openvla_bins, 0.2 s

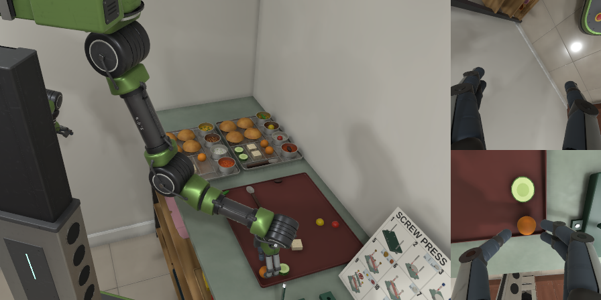R 126 359 1364, -2 80 59, 31 57 -76, 47, tips 0 -33 146, 12 32 147, -12 31 147. L -687 -18 1802, 0 52 85, -36 80 -49, 126, tips 0 75 145, 12 -74 147, -12 -74 147. Base. Camera 2002, 3 -80 -59

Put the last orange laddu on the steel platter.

128 137 135 129 127 128 97 128 128 128 128 128 128 128 128 128 128 128 128 128 128 128 255 128 128 128 128 128 128 128 128 128 128 128 128
